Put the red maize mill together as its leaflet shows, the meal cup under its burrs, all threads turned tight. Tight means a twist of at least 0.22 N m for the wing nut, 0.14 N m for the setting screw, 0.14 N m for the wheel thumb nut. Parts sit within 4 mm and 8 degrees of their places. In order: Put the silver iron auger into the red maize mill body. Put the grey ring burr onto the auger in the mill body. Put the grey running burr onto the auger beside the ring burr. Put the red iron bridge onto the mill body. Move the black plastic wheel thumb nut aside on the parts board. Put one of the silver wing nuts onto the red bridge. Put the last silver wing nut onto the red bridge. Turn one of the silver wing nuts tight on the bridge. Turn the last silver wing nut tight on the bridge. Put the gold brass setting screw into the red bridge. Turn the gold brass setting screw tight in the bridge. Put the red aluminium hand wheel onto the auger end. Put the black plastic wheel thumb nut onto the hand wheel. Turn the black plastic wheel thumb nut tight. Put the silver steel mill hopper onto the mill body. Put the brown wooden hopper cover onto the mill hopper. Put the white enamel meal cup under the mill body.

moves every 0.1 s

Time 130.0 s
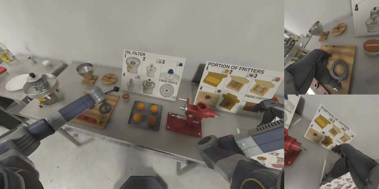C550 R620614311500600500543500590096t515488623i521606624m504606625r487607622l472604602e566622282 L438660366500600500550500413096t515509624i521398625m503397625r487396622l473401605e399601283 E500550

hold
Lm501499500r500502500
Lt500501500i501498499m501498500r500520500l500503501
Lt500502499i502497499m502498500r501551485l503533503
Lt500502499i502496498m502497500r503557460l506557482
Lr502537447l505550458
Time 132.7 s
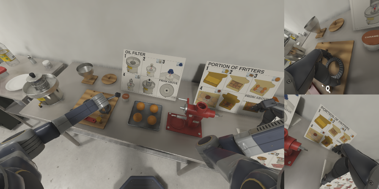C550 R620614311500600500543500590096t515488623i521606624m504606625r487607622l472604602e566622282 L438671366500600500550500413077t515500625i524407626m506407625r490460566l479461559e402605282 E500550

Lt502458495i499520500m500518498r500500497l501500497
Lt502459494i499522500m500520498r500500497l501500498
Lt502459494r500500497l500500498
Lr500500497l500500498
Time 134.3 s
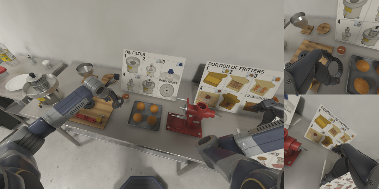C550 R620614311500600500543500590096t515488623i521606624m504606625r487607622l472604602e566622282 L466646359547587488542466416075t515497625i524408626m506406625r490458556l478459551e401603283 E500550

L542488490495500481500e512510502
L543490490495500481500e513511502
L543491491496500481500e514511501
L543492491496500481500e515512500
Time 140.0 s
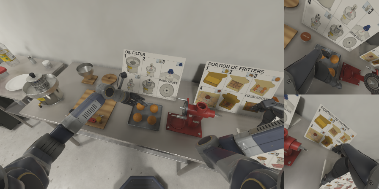C550 R620614311500600500543500590096t515488623i521606624m504606625r487607622l472604602e566622282 L500640353585548477515438423096t515510624i524397625m506397625r490460566l479461559e414615282 E500550

L448505511505500517500
L449504510505500517500e481485501
L449504510504500517500e481483502
L448504511504500517500e483484501
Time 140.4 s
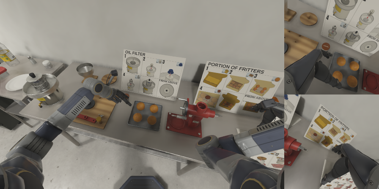C550 R620614311500600500543500590096t515488623i521606624m504606625r487607622l472604602e566622282 L477644359570569482529449419096t515510624i524397625m506397625r490460566l479461559e406610281 E500550

L449504511504500517500e484486500
L449504510504500517500e485486500
L449503510504500517500e486487499
L449503511505500517500e487487498
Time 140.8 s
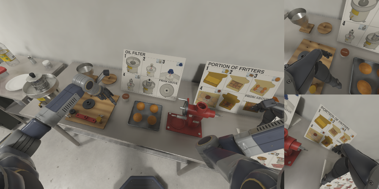C550 R620614311500600500543500590096t515488623i521606624m504606625r487607622l472604602e566622282 L453646364550586487541463416096t515510624i524397625m506397625r490460566l479461559e399603280 E500550

L450504510505500517500e489488498
L450504510504500517500e490489497
L449505510504500517500e491491497
L450507509505500517500e492492497
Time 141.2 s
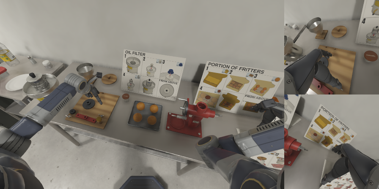C550 R620614311500600500543500590096t515488623i521606624m504606625r487607622l472604602e566622282 L433649369530595492547478415096t515510624i524397625m506397625r490460566l479461559e394599279 E500550

L451510510505500516500e493494496
L454514509504500516500e496497498
L461518507504500515500e499501498
L475520504503500511500
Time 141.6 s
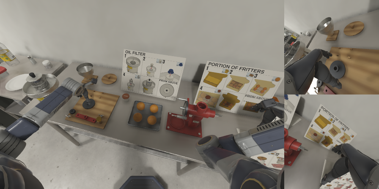C550 R620614311500600500543500590096t515488623i521606624m504606625r487607622l472604602e566622282 L410656374504600499550497414096t515509624i524397625m506397625r490460566l479461559e392597277 E500550

L488517501502500507500
L496509500
hold
hold
hold
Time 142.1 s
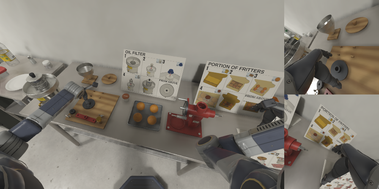C550 R620614311500600500543500590096t515488623i521606624m504606625r487607622l472604602e566622282 L408660374500600500550500414096t515509624i524397625m506397625r490460566l479461559e393599277 E500550

hold
L501499499
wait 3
L500511499
L500524499
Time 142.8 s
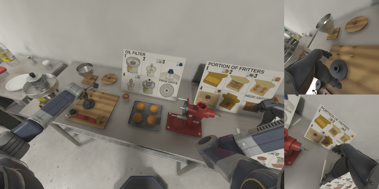C550 R620614311500600500543500590096t515488623i521606624m504606625r487607622l472604602e566622282 L408661374500600500550500414096t515509624i524397625m506397625r490460566l479461559e394600277 E500550

L500526499
L500521499e506505502
L501512499
hold
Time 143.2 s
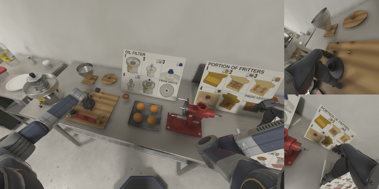C550 R620614311500600500543500590096t515488623i521606624m504606625r487607622l472604602e566622282 L408671374500600500550500413096t515509624i524397625m506397625r490460566l479461559e396603277 E500550

hold
Lt500495500i499503500m500505500
Lt500487500i499511500m500513500
Lt500488500i500511500m500513501
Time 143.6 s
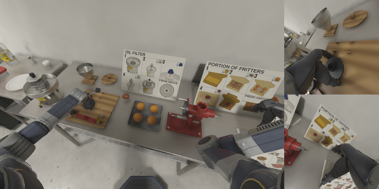C550 R620614311500600500543500590096t515488623i521606624m504606625r487607622l472604602e566622282 L408671374500600500550500413081t515501624i523405626m506404625r490460566l479461559e397603278 E500550

Lt500489500i500510500m500513501
Li500502501m500503501
Lt500477500i499509501m500510500r500500498l500500498
Lt501462496i499517500m500517498r500500497
Lt502458495i499521500m500520498r500500497l501500497
Lt503458494i498522500m500522497r500500497
